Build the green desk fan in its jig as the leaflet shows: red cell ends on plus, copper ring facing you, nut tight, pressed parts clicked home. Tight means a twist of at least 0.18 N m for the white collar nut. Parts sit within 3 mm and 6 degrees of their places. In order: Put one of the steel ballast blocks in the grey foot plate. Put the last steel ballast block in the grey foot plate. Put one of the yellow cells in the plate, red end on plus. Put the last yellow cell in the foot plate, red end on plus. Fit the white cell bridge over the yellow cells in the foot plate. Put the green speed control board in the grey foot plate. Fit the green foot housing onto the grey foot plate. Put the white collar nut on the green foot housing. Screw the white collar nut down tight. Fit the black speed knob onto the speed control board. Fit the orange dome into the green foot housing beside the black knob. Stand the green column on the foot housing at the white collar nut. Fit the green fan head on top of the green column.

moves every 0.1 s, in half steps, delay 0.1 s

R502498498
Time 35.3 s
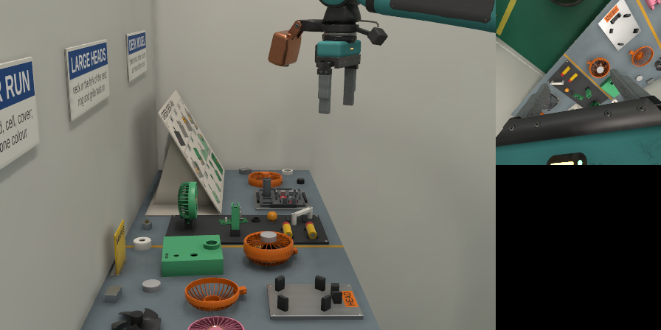C515 R544548537500600500447500415110

B504498500
B516492500
B531484500
B544477500
R501500504 B549474500
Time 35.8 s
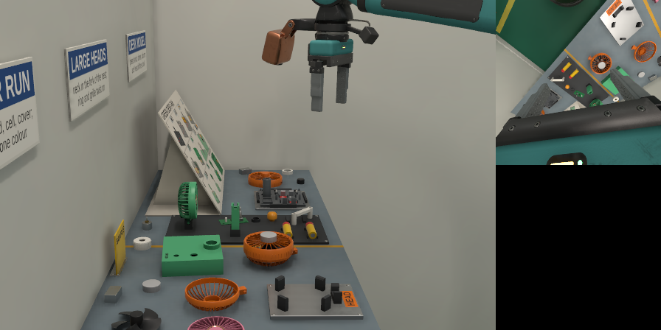C515 R540548544500600500447500415110

B547475500
B537480500
B523488500
hold
hold
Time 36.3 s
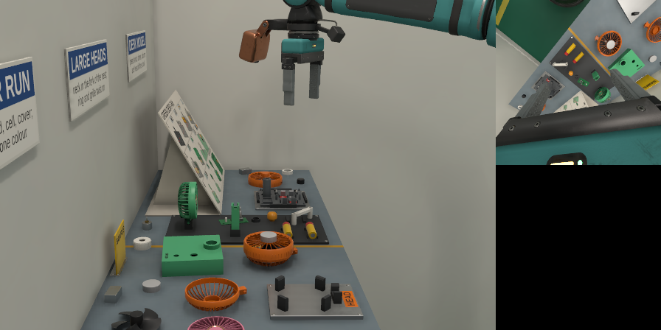C515 R530548562500600500447500415110

hold
hold
hold
hold
hold
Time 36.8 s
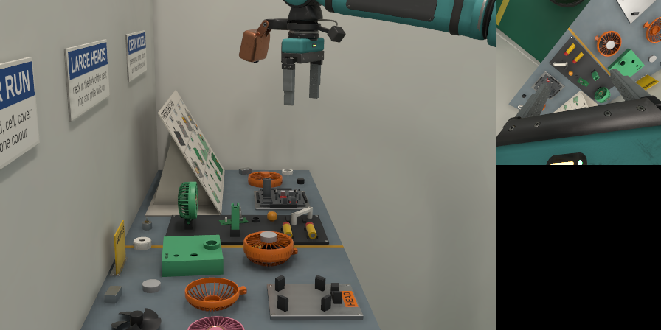C515 R530548562500600500447500415110

R480516477500502502500
R454536455503506504500
R427558432504516509500
R412570418509524515494
R405574411512532520500
R403576410514538524493
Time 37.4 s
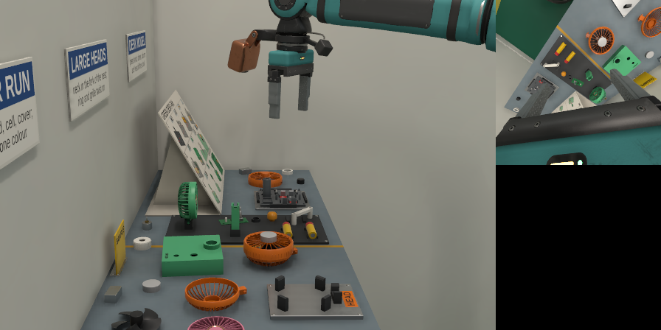C515 R521555554497600502442500418104

R401578410517540525500
R399578412519542527492
R399578412521542527500
R401576414521542525493
R401576414522540522500
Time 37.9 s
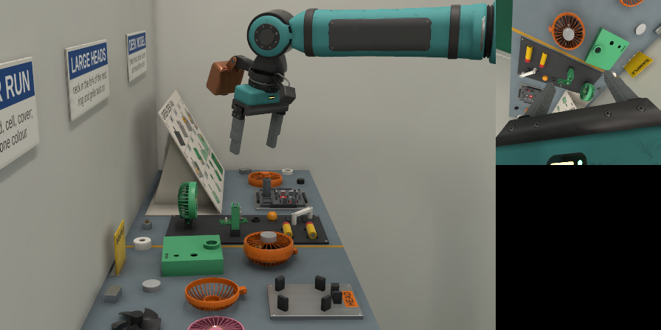C515 R501570536484597516423498436089

R404576415522540520496
R403576414524540520500
R406576415525540518500
R406574415527540516500
R408574415529540513500
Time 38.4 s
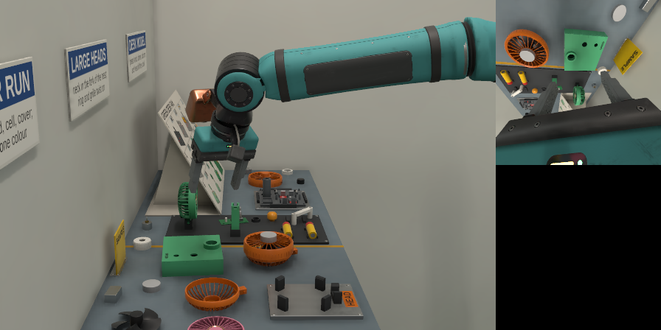C515 R480587518478589539408494462078

R408574415529540513500
R410574414528540511500
R412572416526536510500
R414572418523532506500
R421566423517522503500
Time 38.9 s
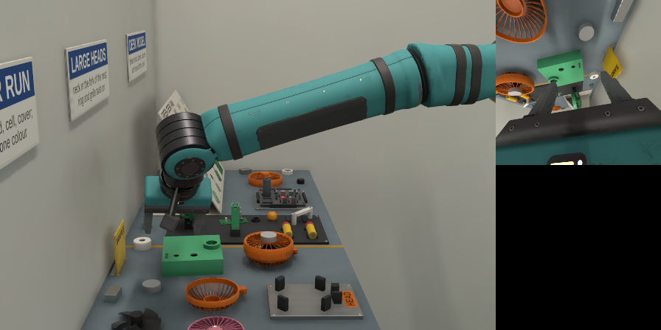C515 R464601503484580558402492484078

R431556433513514502500
R455536455
R477518476
hold
hold
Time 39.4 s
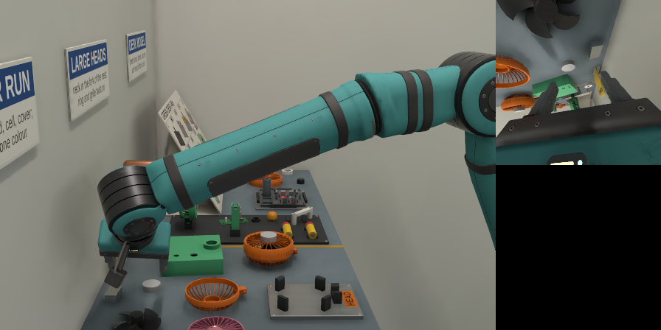C515 R451611491490574567401491494078

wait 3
R502496502
R502494502
R504492501
R504494501
hold
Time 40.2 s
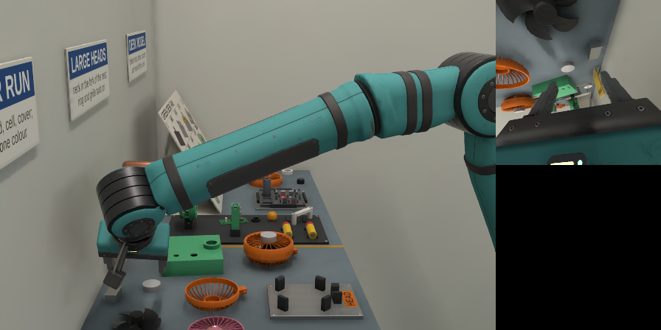C515 R451611491489574567401491494078

hold
hold
R489508504505496503490
R477522508512492508478
R464534513518486511500
R460540513523484514500
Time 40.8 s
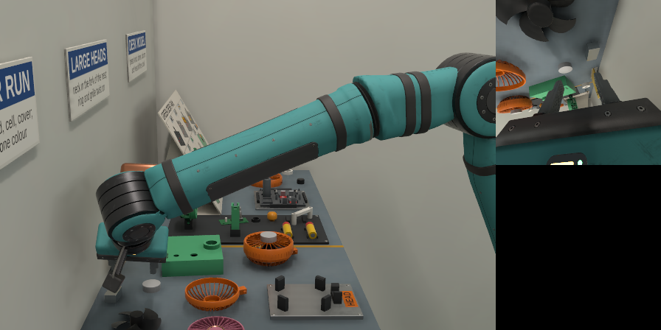C515 R448614492485570569401489490056

R464540513521484513500
R470538511518486511500
R480536512
R488530510
R495520507
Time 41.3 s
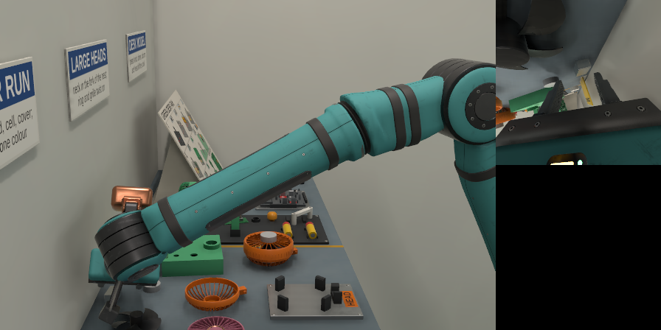C515 R442622494475561575403485481056

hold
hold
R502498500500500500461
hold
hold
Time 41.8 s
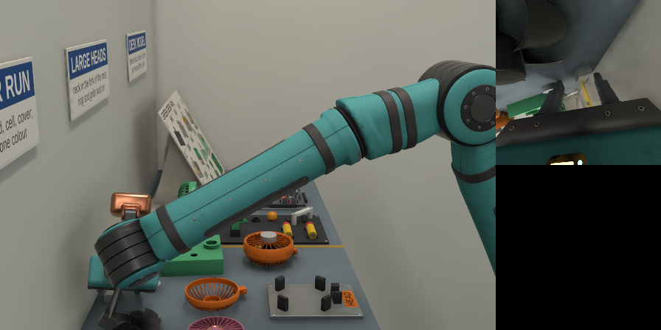C515 R442623494475561575403485480044

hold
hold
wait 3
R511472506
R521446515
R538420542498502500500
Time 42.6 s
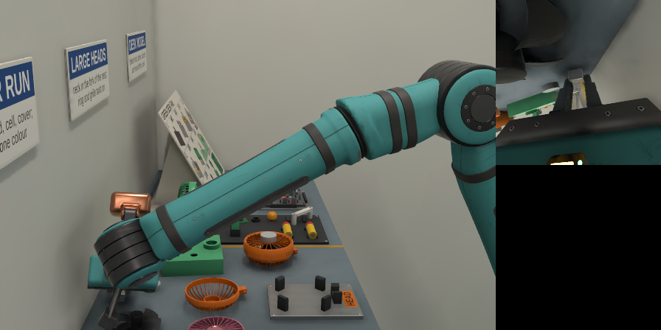C515 R442623495475561575403485480021

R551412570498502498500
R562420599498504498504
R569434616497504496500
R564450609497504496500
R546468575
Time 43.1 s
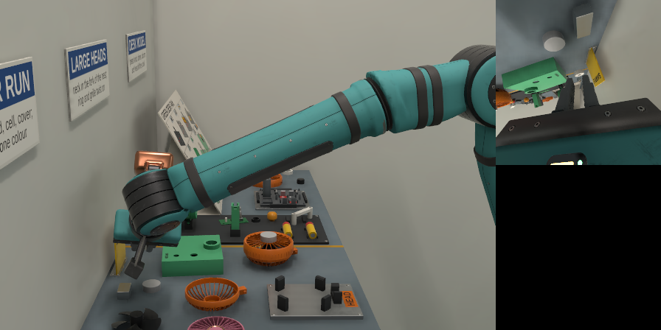C515 R453607512477563574403486482016

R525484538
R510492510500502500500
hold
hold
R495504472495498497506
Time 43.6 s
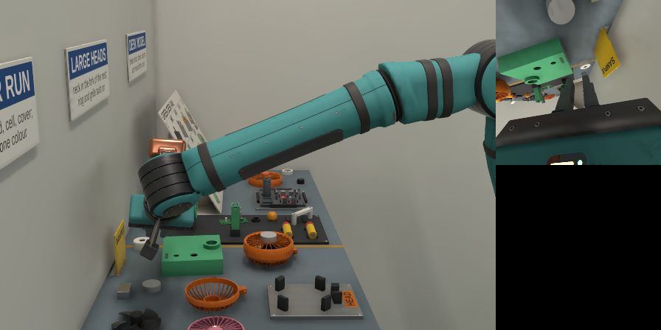C515 R456605517479563574402486483016

R488510441492494491520
R478520408487490482500
R475524391484488478500
R475524393484486476500
R479520404486488480500
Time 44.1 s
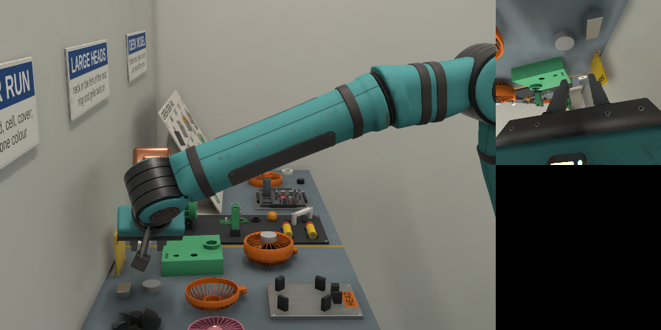C515 R453608504481570569402494479036

R487512435
R494504465
hold
hold
hold
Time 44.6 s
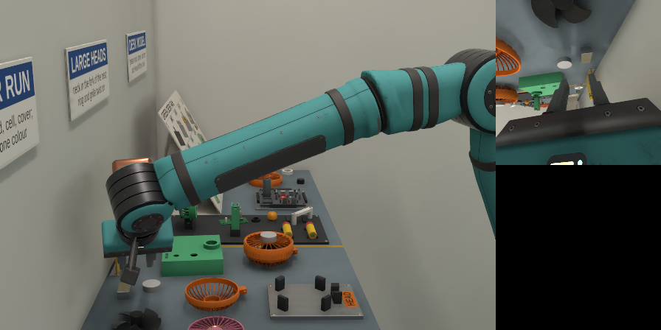C515 R450611493483574565403500475036

R489516506511500502500
R478536512519500505500
R468554514528500507500
R468556514528500507500
R478550512521500506500
R485542509
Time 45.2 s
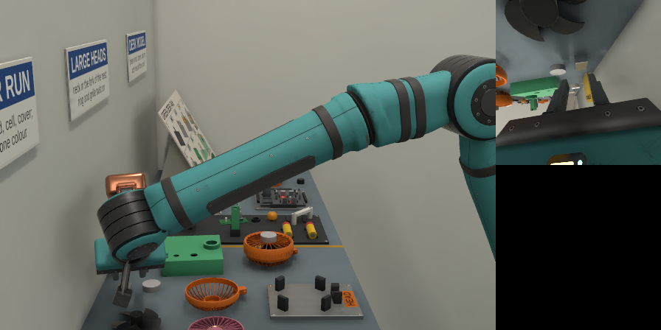C515 R446618495482566573403500475036

R493528505
hold
hold
R502498502500500500480
hold
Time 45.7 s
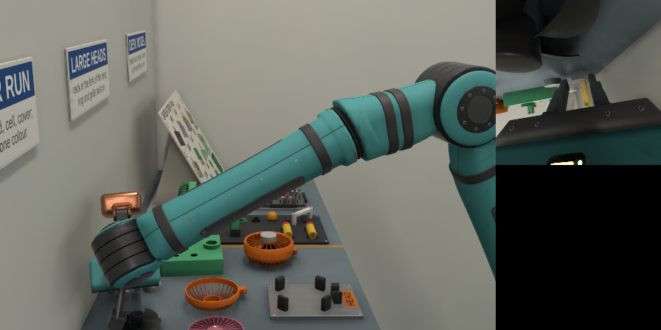C515 R444624496481562576403500475036

hold
hold
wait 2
R509468496
R518438497
R534410520
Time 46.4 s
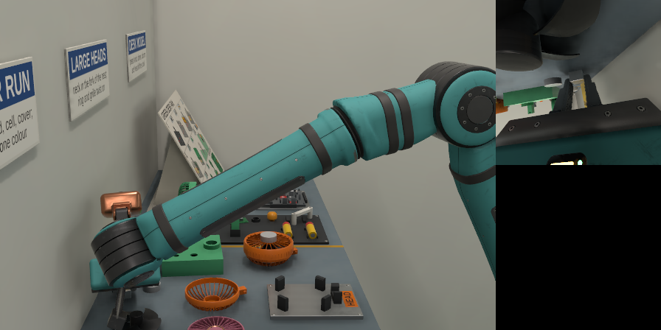C515 R444623496481562576403500475021

R548402552498502500500
R560416587498504500500
R568430610498506500500
R572448621498506498500
R573458627496508499500
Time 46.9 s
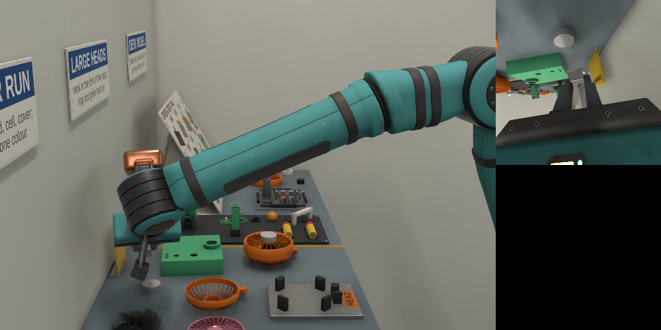C515 R454607508482563576403500477021

R574466629496508499500
R574472631496508499500
R574478631496508499500
R576482631496508499500
R574486631496508501500
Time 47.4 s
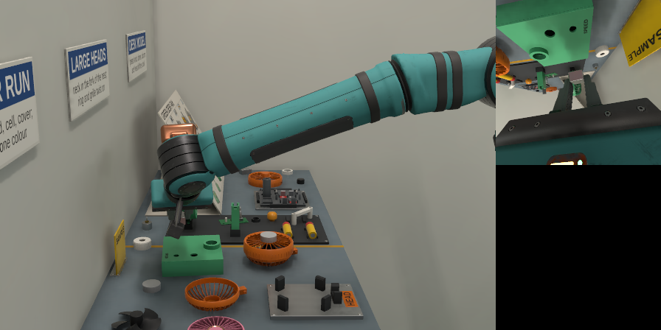C515 R469601536487566574402500483021

R574486633496508501500
R574492633496508501500
R574492633496508499500
R574498633496508499500
R574500633496508499500
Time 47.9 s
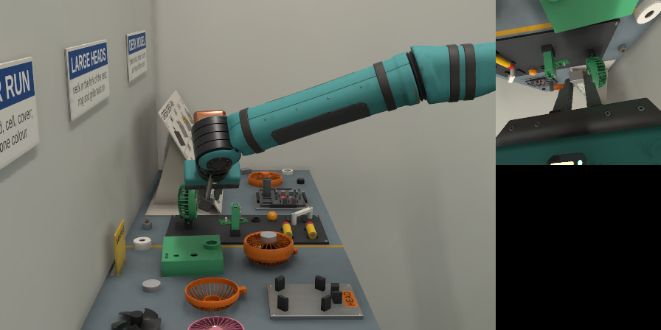C515 R481600560491568573401500487021

R574502633496508501500
R574504633496508501500
R574508631498508500500
R572512631498508500500
R572518631498508498500
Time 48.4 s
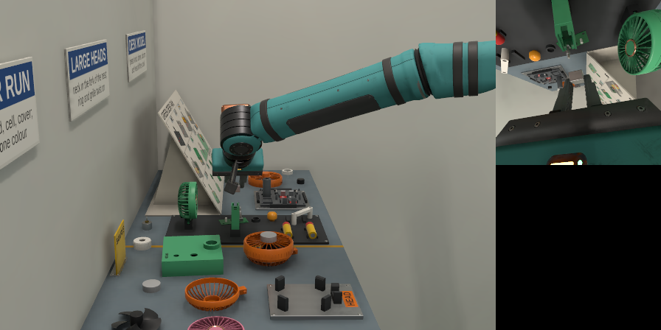C515 R495601586494570571400500493021

R572522631496508499500
R572528629496508499500
R569534626496508501500
R563544617
R557552602
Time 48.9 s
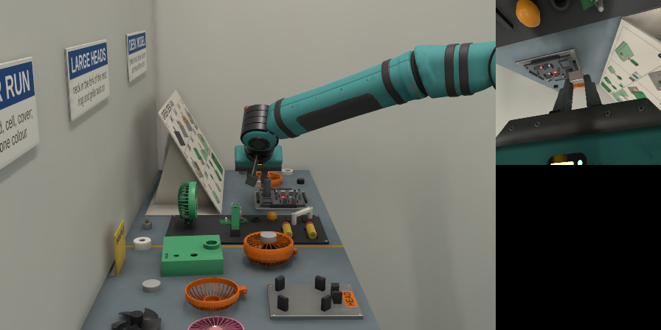C515 R508607612498572569400500498021

R542558574500502500500
R528556546
R514538522
hold
hold
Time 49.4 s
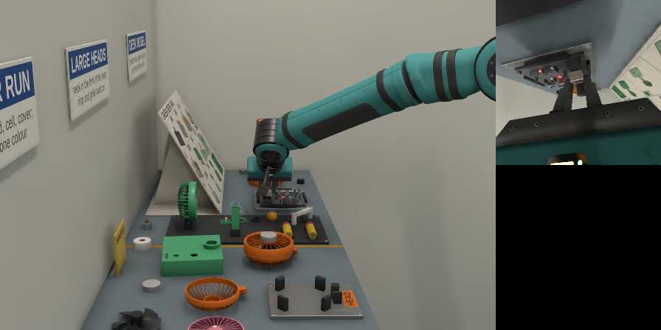C515 R515617624499573569400500499021

R502500498
hold
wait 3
R499498496
hold
hold
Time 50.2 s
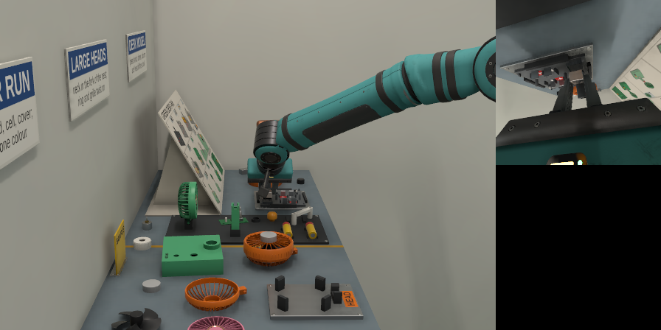C515 R515618624499573569400500499021

R500496498
R500496498
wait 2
R502500498
R502504498498500498500
R504510497
R502512500
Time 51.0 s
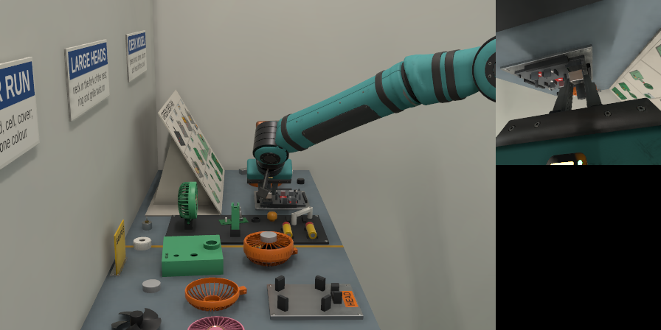C515 R515619624499573568400500499021

R502510500
R501504504
R501502506504500499500
R503500506510500500500
R502500502518500499500
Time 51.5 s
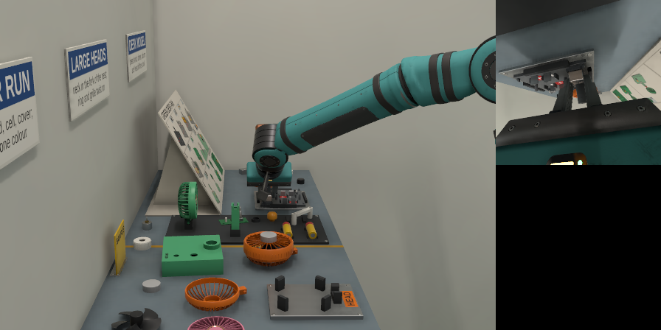C515 R515621625500572569400501499021

R501502496524500500500
R499502496524500500500
hold
hold
hold
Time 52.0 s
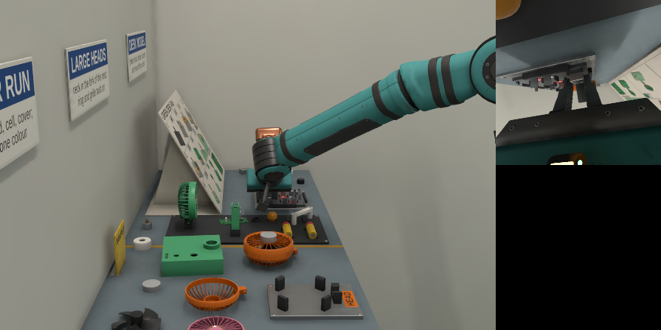C515 R515621624500563578400501499021

hold
hold
R502498498500500500510
R502492498500500500509
R502462498
R500426502
